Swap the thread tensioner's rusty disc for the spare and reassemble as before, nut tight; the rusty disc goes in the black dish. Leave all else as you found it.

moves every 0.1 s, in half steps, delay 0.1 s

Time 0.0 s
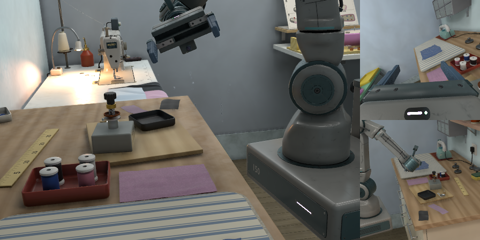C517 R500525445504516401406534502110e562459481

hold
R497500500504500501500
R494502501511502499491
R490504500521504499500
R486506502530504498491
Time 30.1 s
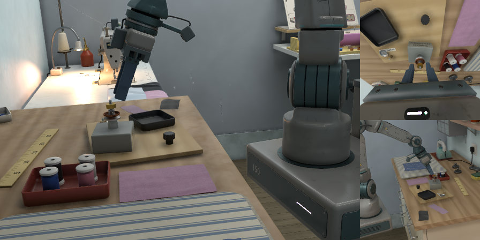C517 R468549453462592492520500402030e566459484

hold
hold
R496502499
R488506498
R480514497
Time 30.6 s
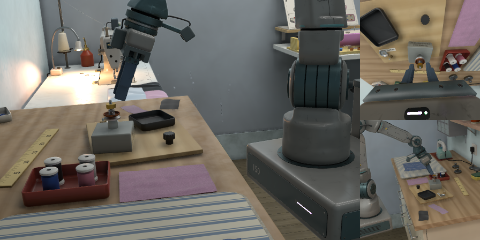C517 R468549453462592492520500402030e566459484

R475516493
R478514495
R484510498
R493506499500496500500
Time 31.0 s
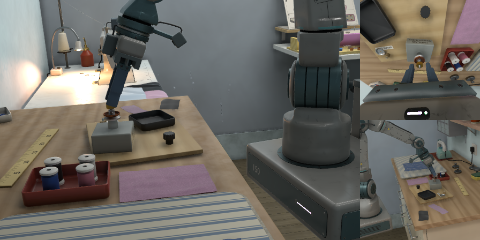C517 R463552452462592492520500402030e562459475

R497500498500494500500
R500498500500494500500
hold
hold
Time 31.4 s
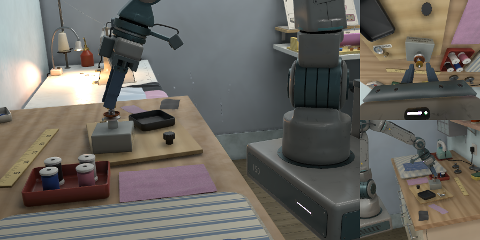C517 R462553451462592491523500403030e561459473

R500500500500500500485
hold
hold
hold
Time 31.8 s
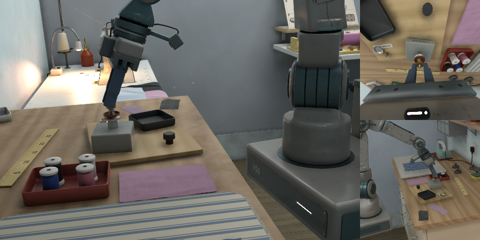C517 R462553452462592491524500403018e561459473

hold
R500498500500498500500
R500494500500496500500
R500492500500494500500
R500492500
hold
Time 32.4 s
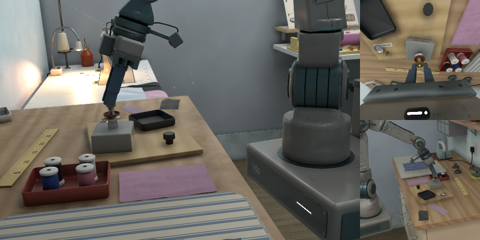C517 R462552452463592490526500403018e562459474

hold
hold
R500488500
R504478501
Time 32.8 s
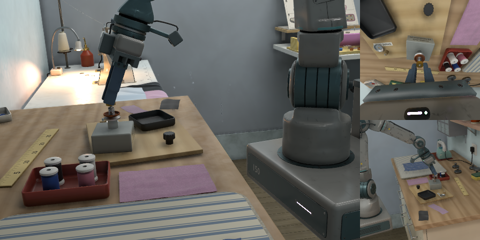C517 R462551452463592490526500404018e562459475

R523476510
R548488520500502500500
R570516531500504500500
R576546533500506500500
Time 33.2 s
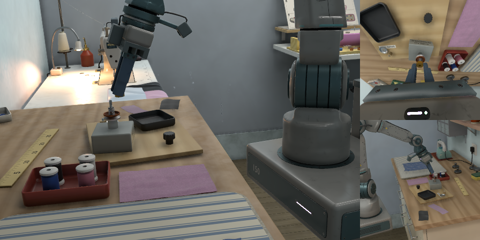C517 R469548454463592490526500403018e566459485

R555578521500506500500
R528594510500506500500
R509590502
R504570501500502500500
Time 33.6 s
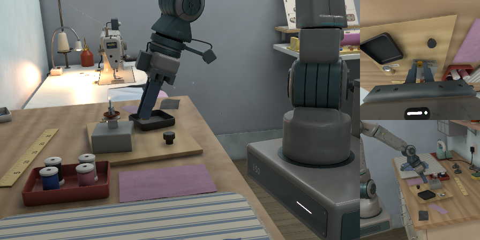C517 R478564458462592492521500402018e569459491

R503544502
R502526501
R499512502
hold
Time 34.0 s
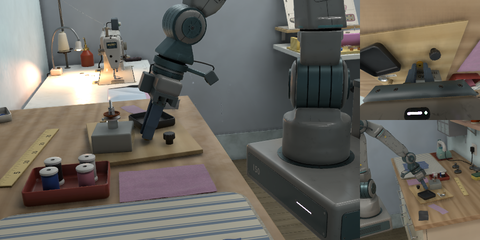C517 R479572458462592492521500402018e564459481

hold
hold
R500500500500502500510
hold
hold
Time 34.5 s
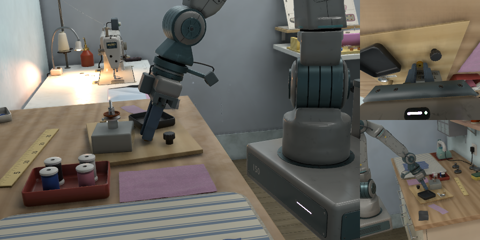C517 R479572458462592492521500402018e564459480

hold
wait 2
R500490500
R500478500
R500456500
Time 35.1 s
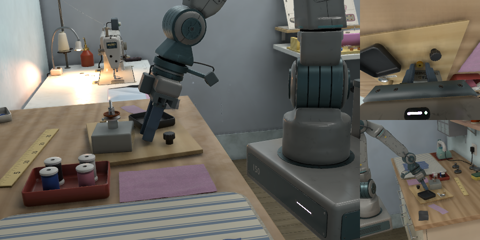C517 R479572458462592492520500402028e564459481

R498436499500500500497
R490418497
R481412492e519506541
R462438480e495498491
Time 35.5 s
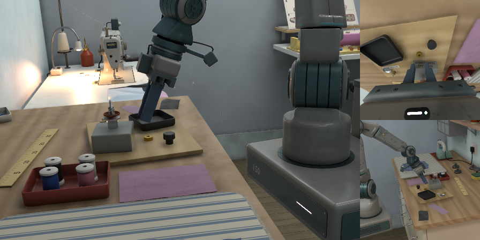C517 R478560458462592492520500402025e569460493

R450470473e476494447
R454496474e473494435
R470500483500502500500
R487500494
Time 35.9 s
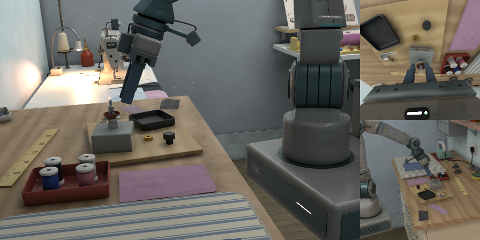C517 R470552453462592492520500402025e566459487

hold
hold
hold
hold
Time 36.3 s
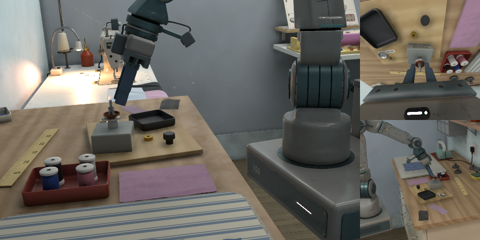C517 R468552453462592492519500402025e565459484

R496504499
R490508500
R481514495
R477516494
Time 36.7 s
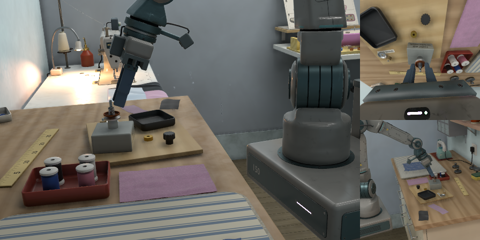C517 R467553453462592492520500402025e564459482

R478516495
R484510498500498500500
R490504500500496500500
R498500499500492500500
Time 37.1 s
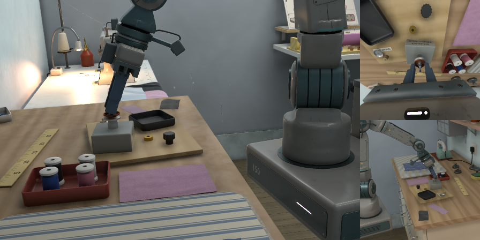C517 R463555452462592492520500402025e561459471

hold
hold
hold
R498500499500500500485
hold
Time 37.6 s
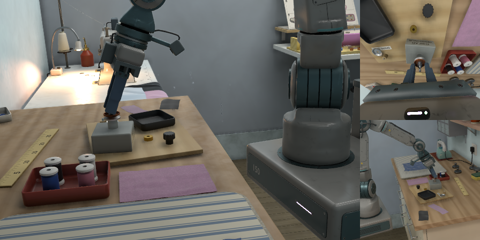C517 R463555452462592491523500403025e561459471

hold
hold
R502498501500498500500
R500494500500496500497
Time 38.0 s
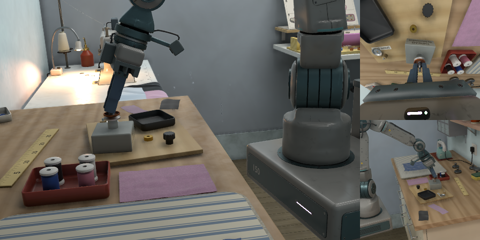C517 R463555452462592491523500403011e561459471

R500492500500494500507
R500492500
hold
R500498500
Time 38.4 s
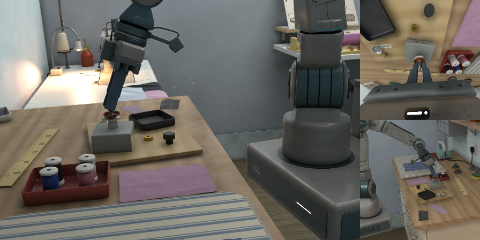C517 R463554452463592490526500404011e561459472

hold
hold
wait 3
R500488500
R500476500
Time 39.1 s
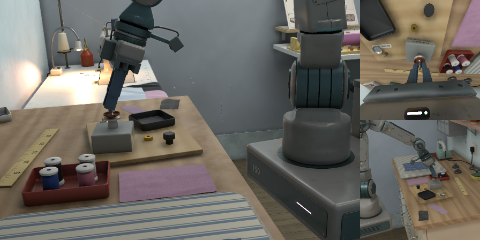C517 R463554452463592490526500404011e561459472

R504460498
R512454494500498500500
R538470482500496500500
R565496467500494500500e523504577
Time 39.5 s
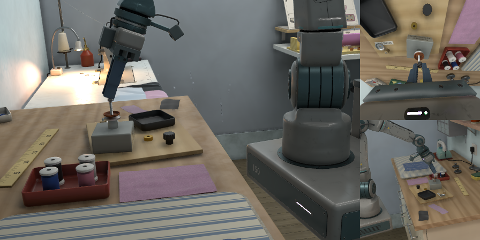C517 R463547451463592490527500404011e563459480

R578530460500492500500e518504561
R574556462500490500500e508504535
R552582473498490499500e493498492
R527594486498490499500
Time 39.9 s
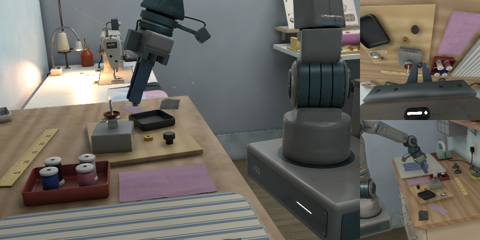C517 R477551444463592488532500405011e567460492

R509584495500492500500
R505564497500494500500
R503540500
R502526501
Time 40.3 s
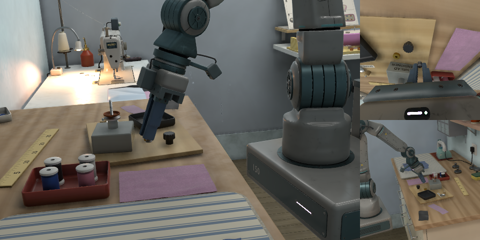C517 R481568442464592486537500407011e563459481

R499512502
hold
hold
hold
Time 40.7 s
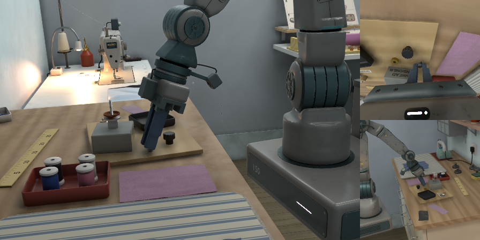C517 R481571442464592485537500407011e563459476

R500500500500500500510
hold
hold
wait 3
R501490498500502500500
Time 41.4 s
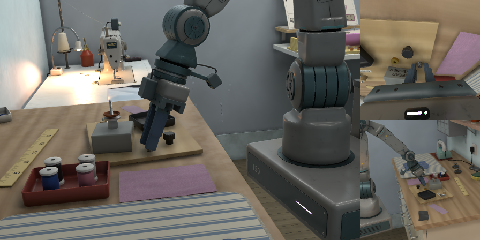C517 R481571442464592485537500407021e563459476

R500476500500504500504
R499452502500506500500
R496432505500510500510
R481422518500516500500
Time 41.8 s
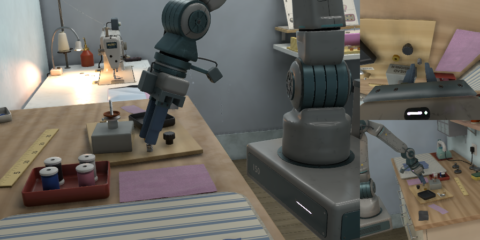C517 R481567442464592486535500406025e563459483

R462428531500518500505
R446458542500516500500e501500493
R442488544500514500500
R454504535
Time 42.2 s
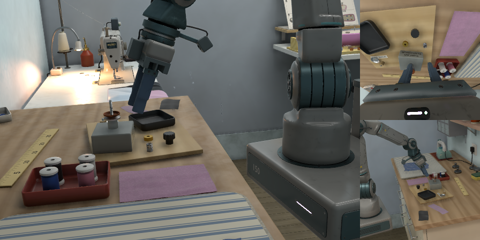C517 R475553447463592490525499403040e565460492

R470504522502504501500
R486500512
R495500503500502500503
hold
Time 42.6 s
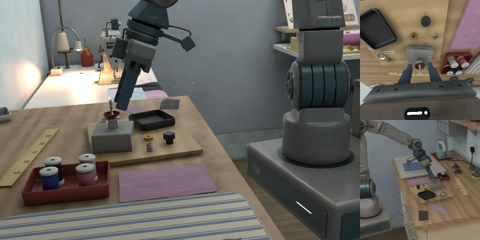C517 R468554453462592492520500402040e563459485

hold
hold
hold
hold
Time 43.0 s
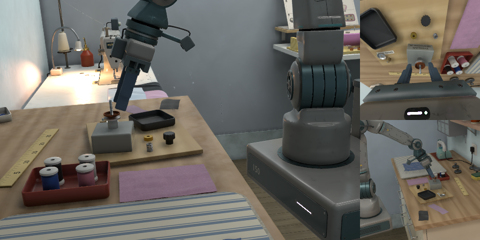C517 R468554453462592492520500402043e563459484

hold
R496504499
R490508500
R483514496
R477516494
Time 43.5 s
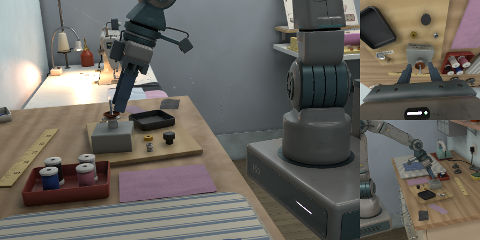C517 R466555453462592492520500402043e563459482

R477514494
R481510498
R492504501500496500500
R497500500500494500500
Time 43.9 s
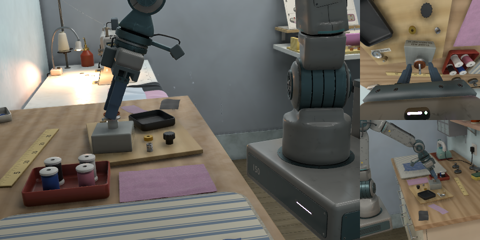C517 R462557452462592492520500402043e561460465

R501498498500494500500
hold
hold
R500500500500500500485
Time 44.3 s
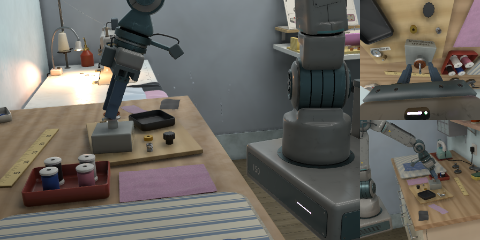C517 R462557452462592491523500403043e561460465

hold
hold
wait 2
R500498500500498500500
R500494500500494500500
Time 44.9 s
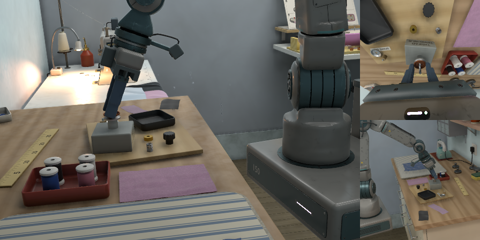C517 R462557452462592491523500403030e561460465

R500492500
R500492500500496500500
hold
hold
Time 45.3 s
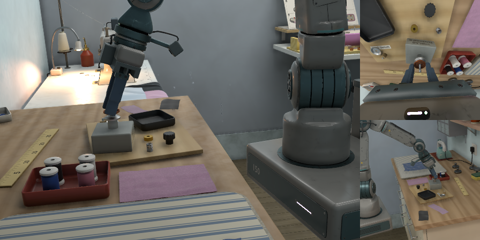C517 R462556452463592490527500404030e561460467

hold
R500490500
R500476500
R502460501
R504454508500502500500e505496591
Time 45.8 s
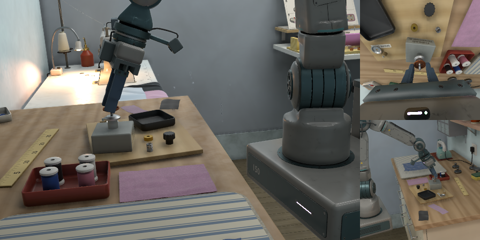C517 R462554451463592490527500404030e562459469

R517468534500508500500e508502619
R530486565500516500500e520508619
R543502588500520500500e539512608
R549510596500524500500e551514587
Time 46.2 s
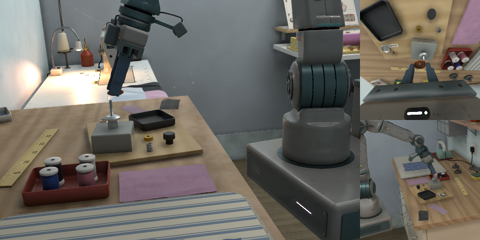C517 R466547458462592492522500402030e564460490

R550530594500526500500e551512558
R545546587500526500500
R536560567500522500500
R525564548501520498500
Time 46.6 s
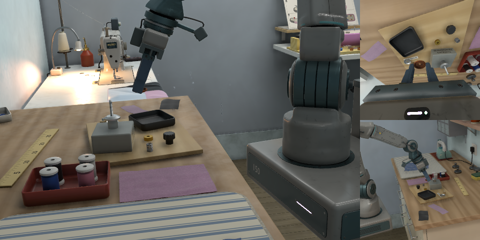C517 R476552476461592498504500400030e574462504

R515552530501514498500
R508534516501508498500
R504514508500504500500
R502504501
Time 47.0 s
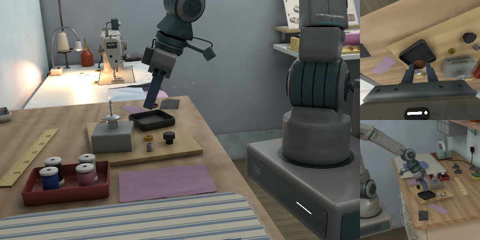C517 R479563484461592502494500400030e574461500

hold
hold
hold
R491506498
R485514496
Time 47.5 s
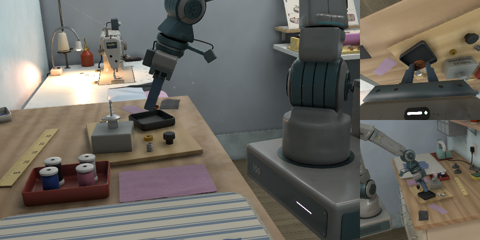C517 R479563484461592502493500400030e574461500

R483528496
R487536497
R493534499
R498522499e482496465
